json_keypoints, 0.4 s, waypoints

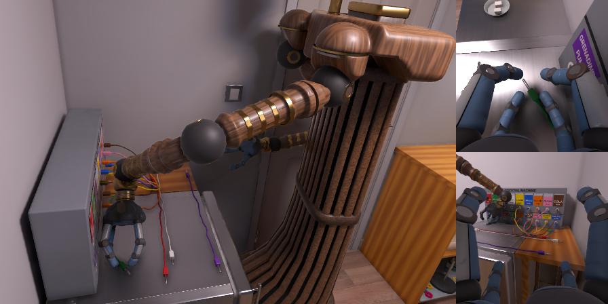R 318 -180 155, 88 45 17, 44 -59 -68, 195, tips 0 -110 179, 109 0 179, 0 109 179, -109 0 179. L 672 423 39, -8 71 -70, 64 57 51, 50, tips 0 35 179, 35 0 179, 0 -35 179, -35 0 179. Base. Camera 486 1170 810, -11 -88 -45, -99 7 10
{"right": {"points": [212.7, -234.3, 134.9, 270.8, -116.5, 228.5, 364.9, -243.8, 82.4], "thumb": [0.0, -109.6, 178.9], "index": [109.4, 0.0, 179.0], "middle": [0.0, 109.4, 179.0], "ring": [-109.4, 0.0, 179.0]}, "left": {"points": [682.0, 337.5, 122.9, 695.1, 443.1, 57.3, 649.9, 403.0, 21.4], "thumb": [0.0, 34.7, 178.8], "index": [35.3, -0.3, 178.8], "middle": [0.0, -35.2, 179.0], "ring": [-35.1, 0.4, 178.9]}, "base": [0.0, 0.0, 0.000]}

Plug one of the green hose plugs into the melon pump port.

{"right": {"points": [213.3, -234.5, 134.4, 271.4, -116.9, 228.2, 365.4, -243.9, 81.8]}, "left": {"points": [690.2, 331.0, 112.2, 693.9, 428.3, 39.2, 667.6, 404.9, 18.2], "thumb": [0.0, 19.3, 178.8], "index": [20.4, -0.3, 179.0], "middle": [0.0, -19.2, 179.2], "ring": [-19.2, 0.4, 179.1]}, "base": [0.2, 0.1, 0.000]}
